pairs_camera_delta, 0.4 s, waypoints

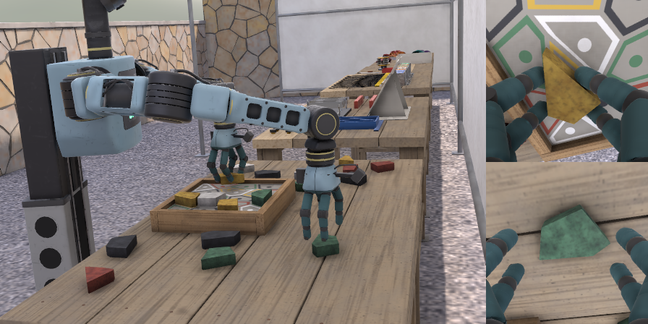R 170 134 1276, 7 98 21, -43 22 -87, 84, tips 19 -50 131, 19 50 131, -19 50 131, -19 -50 131. L -39 37 1666, 7 97 21, -62 21 -76, 22, tips 19 14 130, 19 -24 130, -19 -24 131, -19 25 131. Base. Camera 464, -7 -98 -21

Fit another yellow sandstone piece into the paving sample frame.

R: position x=+0 y=-1 z=+0 rotation rx=-0.1 ry=+0.0 rz=+0.0 grip=+1 thumb thumb_x=+0 thumb_y=+0 thumb_z=+0 index index_x=+0 index_y=+0 index_z=+0 middle middle_x=+0 middle_y=+0 middle_z=+0 ring ring_x=+0 ring_y=+0 ring_z=+0 | L: position x=+1 y=+20 z=+4 rotation rx=+0.1 ry=-0.1 rz=+0.3 grip=-15 thumb thumb_x=-1 thumb_y=-3 thumb_z=-1 index index_x=+1 index_y=+6 index_z=-1 middle middle_x=+1 middle_y=+7 middle_z=-1 ring ring_x=+1 ring_y=-8 ring_z=-1 | base forward=+0 left=+0 turn_left=+0.0
